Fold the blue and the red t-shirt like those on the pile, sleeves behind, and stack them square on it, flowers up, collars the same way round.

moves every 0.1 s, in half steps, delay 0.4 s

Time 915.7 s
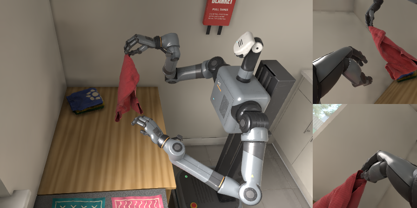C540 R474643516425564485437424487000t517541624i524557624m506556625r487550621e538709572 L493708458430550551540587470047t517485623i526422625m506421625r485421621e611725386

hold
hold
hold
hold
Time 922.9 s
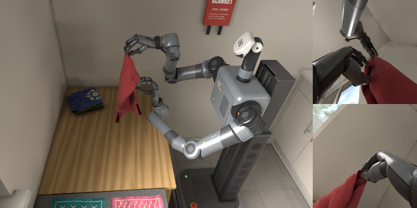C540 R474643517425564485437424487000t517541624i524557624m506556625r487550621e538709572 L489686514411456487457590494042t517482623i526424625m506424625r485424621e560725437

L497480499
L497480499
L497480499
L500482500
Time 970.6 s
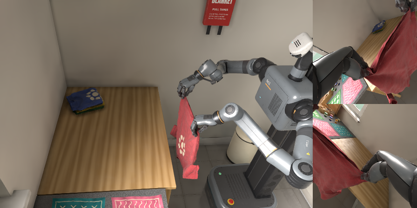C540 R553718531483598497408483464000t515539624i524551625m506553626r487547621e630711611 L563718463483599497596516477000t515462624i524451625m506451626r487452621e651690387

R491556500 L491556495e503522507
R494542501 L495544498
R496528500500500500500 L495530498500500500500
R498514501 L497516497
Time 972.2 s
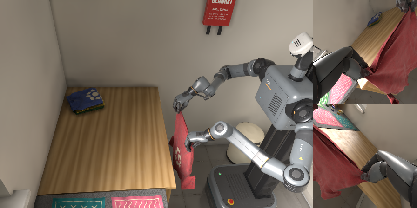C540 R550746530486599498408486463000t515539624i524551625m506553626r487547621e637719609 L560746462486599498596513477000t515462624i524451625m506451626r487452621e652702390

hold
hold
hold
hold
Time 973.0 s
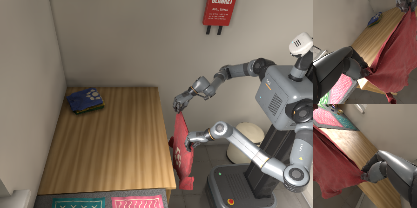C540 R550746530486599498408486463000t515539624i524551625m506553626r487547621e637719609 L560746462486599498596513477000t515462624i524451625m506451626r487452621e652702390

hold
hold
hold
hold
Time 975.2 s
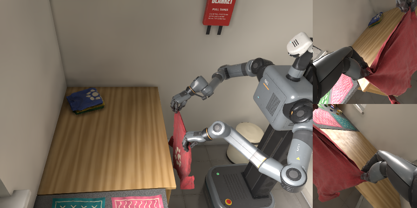C540 R545745529485599498408485463000t515539624i524551625m506553626r487547621e632719609 L555745461486599498596514477000t515462624i524451625m506451626r487452621e648702389

B564500500
B562500500
B559500500
B553500500
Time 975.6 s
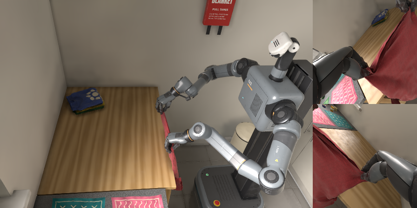C540 R520745526486599498408487463000t515539624i524551625m506553626r487547621e610719605 L530745458486599498596513477000t515462624i524451625m506451626r487452621e626702386

B545500500
B535500500
B524500500
B511500500
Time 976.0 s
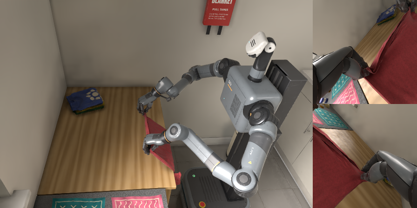C540 R493746522487599498408487463000t515539624i524551625m506553626r487547621e582719601 L503746454486599498596513477000t515462624i524451625m506451626r487452621e599702382

hold
hold
B500500500
hold
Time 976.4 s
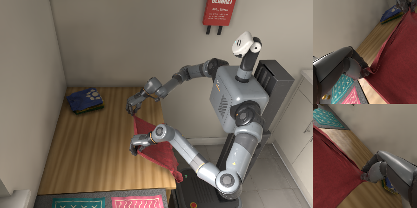C540 R479746520487599498408487463000t515539624i524551625m506553626r487547621e567719599 L489746452487599498596513477000t515462624i524451625m506451626r487452621e583702380

hold
hold
hold
hold
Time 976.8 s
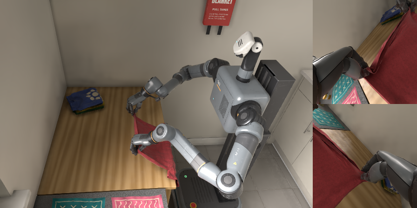C540 R480745520486599498408486463000t515539624i524551625m506553626r487547621e566719599 L490745452486599498596513477000t515462624i524451625m506451626r487452621e582702380

R500500500
hold
hold
hold
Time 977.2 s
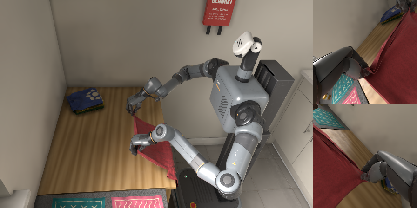C540 R480746520486599498408487463000t515539624i524551625m506553626r487547621e566719599 L490745452486599498596513477000t515462624i524451625m506451626r487452621e582702380

hold
hold
hold
hold
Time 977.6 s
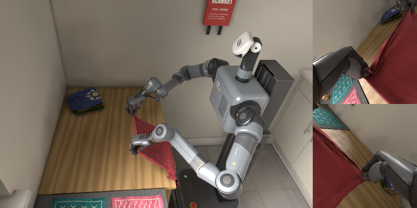C540 R480746520486599498408487463000t515539624i524551625m506553626r487547621e566719599 L490746452486599498596513477000t515462624i524451625m506451626r487452621e582702380

hold
hold
hold
hold
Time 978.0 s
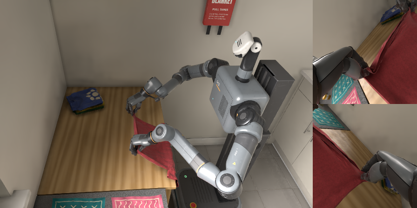C540 R480746520486599498408487463000t515539624i524551625m506553626r487547621e566719599 L490746452486599498596513477000t515462624i524451625m506451626r487452621e582702380

hold
R496502500 L496502500
R488504499 L490504498
R481508498 L485508496
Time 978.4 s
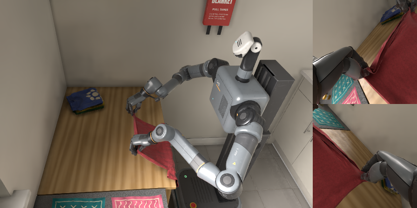C540 R480746520486599498408487463000t515539624i524551625m506553626r487547621e566719599 L490745452486599498596513477000t515462624i524451625m506451626r487452621e582702380

R476510496 L482510495
R472514495 L477514493
R469514494 L475516494
R467516495 L473518495
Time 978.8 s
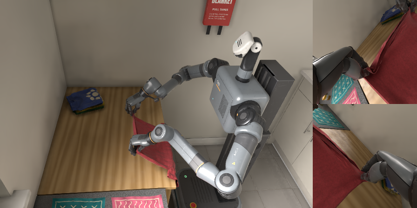C540 R478746520486599498408487463000t515539624i524551625m506553626r487547621e565720598 L489746452486599498596513477000t515462624i524451625m506451626r487452621e582702380

R467520495 L473520495
R469520494 L475520494
R472520495 L475520494
R472520495 L475522494
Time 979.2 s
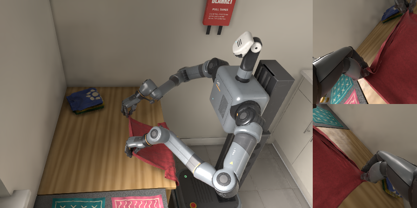C540 R472749518487599498408487463000t515539624i524551625m506553626r487547621e562720595 L483749450486599498596513477000t515462624i524451625m506451626r487452621e579703382

R472522497 L478524495
R472524497500500500500 L478524495499500498500
R473524495499500498500 L478526495501500497500
R474526496501500497500 L477528493501500497500
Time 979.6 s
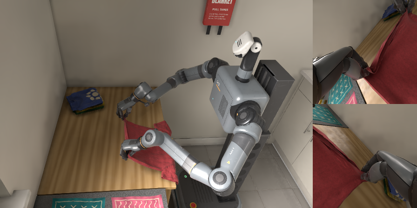C540 R465754517487599498408487463000t515539624i524551625m506553626r487547621e558721591 L478754449486599498596513477000t515462624i524451625m506451626r487452621e577705384

R474528496501500497500 L478528495500500496500
R477530497500500496500 L478528495
R479530497 L478530495499500498500
R479528497501500497500 L480530494500500496500
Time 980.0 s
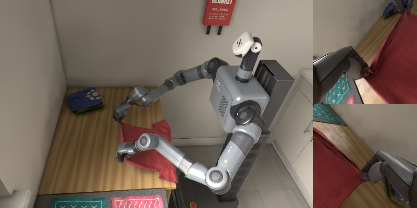C540 R459759516488599498408488463000t515539624i524551625m506553626r487547621e555722587 L473759448488599499597511477000t515462624i524451625m506451626r487452621e574707387

R479530497500500496500 L480530496500500496500
R479530497500500496500 L480532496500500496500e483502516
R482532499500500496500 L483532497500500496500e483500516
R484528499501500497500 L484528494500498496500
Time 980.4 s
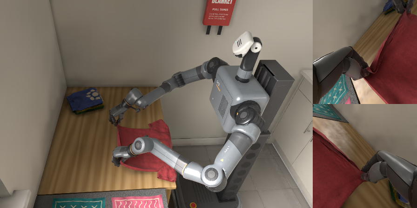C540 R454766515491600499408491463000t515539624i524551625m506553626r487547621e552723582 L468765447490600499597509477000t515462624i524451625m506451626r487452621e571709390

R488524499501500497500 L488526497500500496500
R493520499501500497500 L492520497
R494512501 L495514498499500498500
R496506500499500498500 L497506497
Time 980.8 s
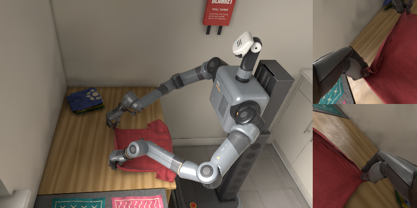C540 R450772514494600499407494463000t515539624i524551625m506553626r487547621e549723578 L464772447494600499597505477000t515462624i524450625m506451626r487452621e567709394

hold
hold
hold
hold
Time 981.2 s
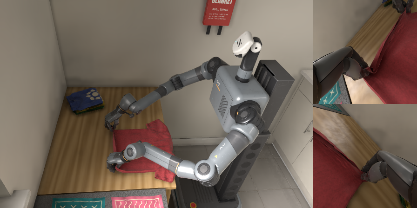C540 R448776514496600499407496463000t515539624i524551625m506553626r487547621e548723574 L462776446497600499597503477000t515462624i524450625m506451626r487452621e565710397

hold
R498500501 L497502499
R496500500 L495502498
R493502499 L489502496
R491502500502500499500 L485502496501500497500
R489502500501500497500 L481502498
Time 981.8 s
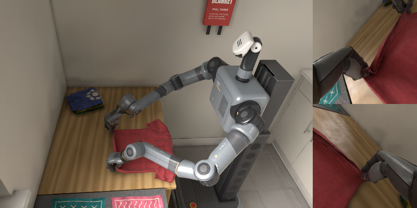C540 R448776514496600499407496463000t515539624i524551625m506553626r487547621e547722574 L462776446496600499597503477000t515462624i524450625m506451626r487452621e565710397

R487502500 L480502496499500498500
R487504500 L480504496499500498500
R488504497501500497500 L480502496
R488502499 L483502497499500498500
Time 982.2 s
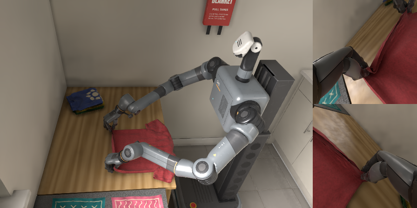C540 R447777513497600500407497463000t515539624i524551625m506553626r487547621e546722573 L459777446497600500597502477000t515462624i524450625m506451626r487452621e564710399

R489502500 L486504498
R493502499 L488502497
R496502500499500498500 L490502498
R497500499 L496500500500500500500
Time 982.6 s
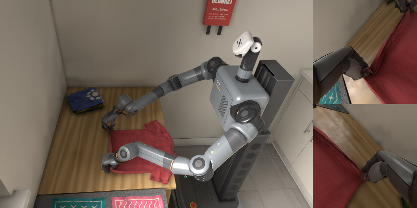C540 R444778513499600500407499463000t515539624i524551625m506553626r487547621e544721570 L455777445499600500597501477000t515462624i524450625m506451626r487452621e560709402

hold
hold
L501500497
R501500502
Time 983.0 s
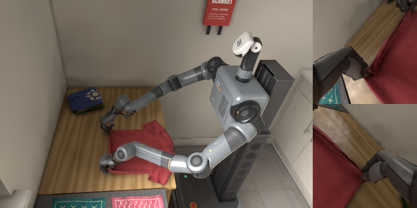C540 R442778513500600500407500463000t515539624i524551625m506553626r487547621e542720568 L453778445499600500597501477000t515462624i524450625m506451626r487452621e558709405

hold
R501500502501500502500t507534483i498480490m500488493r500501500 L500500500500498500500t506468485i498519491m500510494r500499500
R498500501500502504500t504519492i500495498m500498497r499508501 L499500498501496502500t504483492i500506496m500499497r499491501
R498500501499502507500t503495498i501511500m500510498r498518501 L499500498501492506500t502505499i501487500m500483501r499484501
R498500501499502507500t502483500i502518501m500515500r498521501 L497500499499490507500t502516500i502483500m500480499r498481501
R498500501499502507500t502480500i502520499m500514499r499513499 L497500499499492507500t502520501i502479500m500484499r499487500
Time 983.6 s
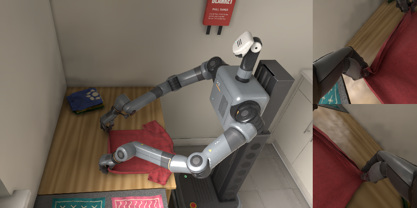C540 R442778513500600500407499463000t515539624i524551625m506553626r487547621e542720568 L453778445499600500597501477000t515462624i524450625m506451626r487452621e558709405

R497500499499502507500m500511500r499508499 L497500499499492507500m500490499r499491499
R497500499499504507500t500494500i501506499r500505499 L497502499500490509500t500506501i501493500r499494499
R498500501499504507500i500501500 L496500502501490508500i500499500
R498500501499502507500t500501500i500499500 L498502501501492506500t500499500r500498500
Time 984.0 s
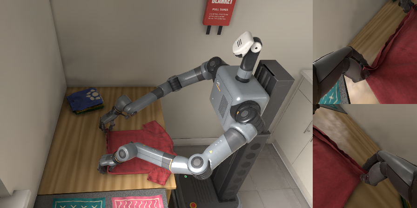C540 R442778513495600499407495465016t517531623i525563626m506564625r486565622e544721568 L452778444495600499598504483017t517469623i525438625m506435625r486436622e559710405

R498500501499502507500 L498502501499492507500
R498502501498502505500 L497500499499492507500
hold
R500500500501500502500
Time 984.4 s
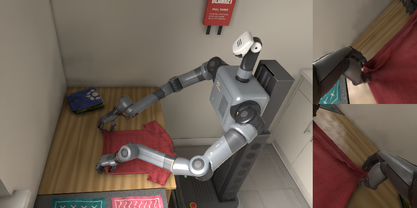C540 R441778513489599499406490467035t517521623i526572625m506572624r485572621e545723569 L451778444490599499599510490035t517479624i526428625m506428625r485428621e561713405

hold
hold
hold
hold
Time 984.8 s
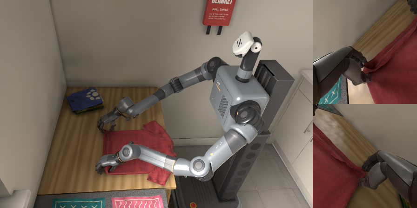C540 R440778513486599498406486468034t517522623i526572625m506572624r485572621e546724569 L451778444486599498599513494034t517478623i526428625m506428625r485428621e562715406

R496500500500502500500 L496500500
R491500500 L490502498500498500500
R484500499 L485502496
R479500498499502503500 L480500494501496502500
R475500498 L474500492
R471500498 L472500491499496503500
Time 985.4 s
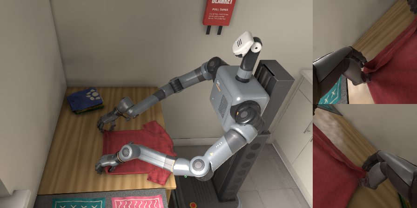C540 R440778513486599498406486468034t517522623i526572625m506572624r485572621e546724568 L450778444486599498599513494034t517478623i526428625m506428625r485428621e562715406

R468500497499500503500 L468500493
R467500495 L468500493500498504500
R472498495500502504500 L473496493
R480496496 L480496496500500504500
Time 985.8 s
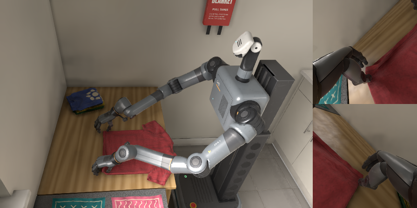C540 R435778513485599498406485469034t517522623i526572625m506572624r485572621e544723565 L445779442486599498599514497034t517478623i526428625m506428625r485428621e560715410

R488488499501500506500 L488486497499500507500e493492499
R495480498499500507500 L496480500499500507500
R498474501499500507500 L497474499499500507500
R500472500499500507500 L497472499499500507500
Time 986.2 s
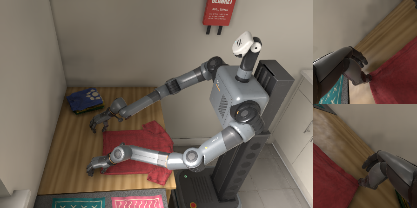C540 R428778512483598498406483470034t517522623i526572625m506572624r485572621e540719558 L439778440484599498599516498034t517479623i526428625m506428625r485428621e556714416

R500476500e502496519 L500476500
R498482501499500503500 L502482499499500503500
R498488501
L500498500
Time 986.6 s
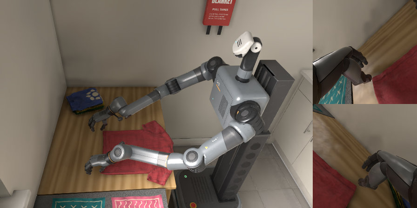C540 R427774511478597497407478470034t517522623i526572625m506572624r485572621e540719559 L437774440478598497598522498034t517479623i526428625m506428625r485428621e555712414

hold
hold
hold
R504500498502498499500 L509498505500506500500
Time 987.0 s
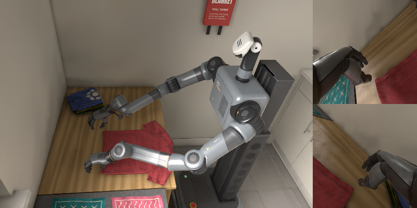C540 R426770511476597496408476470034t517522623i526572625m506572624r485572621e540719562 L437771440477597496597523498034t517479623i526428625m506428625r485428621e556712412

R506498499502494499500 L519498509499512498500
R509496500501492497500 L532498512498516496500
R511498500501490497500 L541498519498522496500
R513496499503486497500 L552498523498528495500
R513496500502484495500 L558498526498532495500
R515494500502484495500 L559496528499532494500
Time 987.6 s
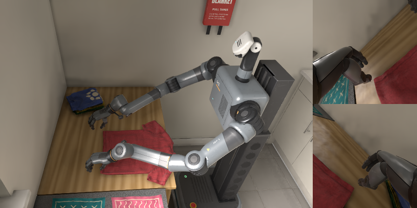C540 R427770511477597497408477468034t517522623i526572625m506572624r485572621e540719562 L439771441477597497597523493034t517479623i526428625m506428625r485428621e557712410

R516496501502484495500 L561496527499532492500
R515496500502484495500 L560496525497534493500e509462463
R515496500502486495500 L558496526498534495500e507458466
R515496500502486495500 L559496528498534495500
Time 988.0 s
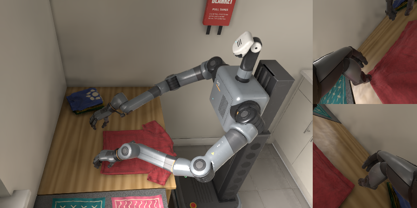C540 R430770511480598496411480459034t517522623i526572625m506572624r485572621e540717566 L450770446479598499594520474034t517479623i526428625m506428625r485428621e562710400

R515496500504484494500 L559496528498532495500
R514494498504484494500 L559496528497532493500
R515494500502484495500 L558496526499534492500
R516496501502484495500 L558494526499534492500
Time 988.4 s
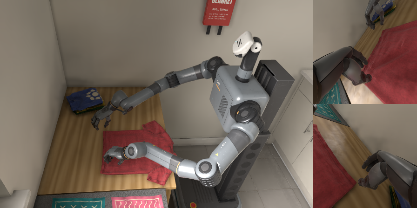C540 R433769511484599496416484449034t517522623i526572625m506572624r485572621e539714570 L463769452483599501586515451034t517479623i526428625m506428625r485428621e565703392

R515496500502484495500 L559494528498532495500
R515496500502484495500 L559494528498532495500
R515496500502484495500 L559496528497534493500
R515496500502486495500 L559496528497534493500
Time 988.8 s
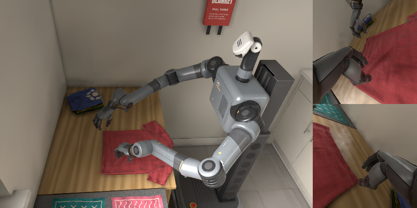C540 R437769511489599497422489438034t517522623i526572625m506572624r485572621e538712572 L476769458488599503571511431034t517479623i526428625m506428625r485428621e566695388

R515496500502486495500 L557494529498534495500
R515496500504484494500 L557496529498532495500e494480501
R515496500504484494500 L559496528497532493500
R513496500502486495500 L553496524498530495500
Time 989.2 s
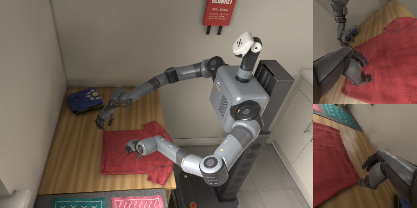C540 R440768511493600498430493429034t517522623i526572625m506572624r485572621e537710574 L489768464493600503552506415034t517479623i526428625m506428625r485428621e565689386

R511496500500488496500 L545496521498526495500
R508498499501490497500 L534496517498518496500
R506498499501494497500 L523498512498512496500
L511500506499508498500
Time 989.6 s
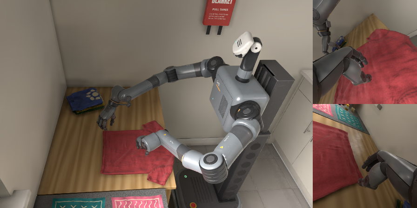C540 R444767511497600500438498421034t517522623i526572625m506572624r485572621e537708574 L502767471497600502530502405034t517479623i526428625m506428625r485428621e564685386

hold
hold
hold
hold
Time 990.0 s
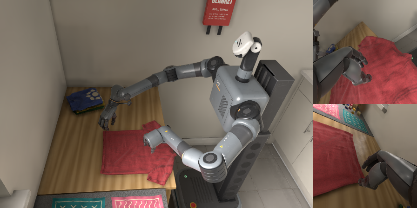C540 R446767511500600500444500417034t517522623i526572625m506572624r485572621e536707574 L510767474500600500515500401034t517479623i526428625m506428625r485428621e564685387

B500500501
B500500509
B500500524
R501500497 L501500497 B500500542
R501500493 B500500555
L502500495 B500500564
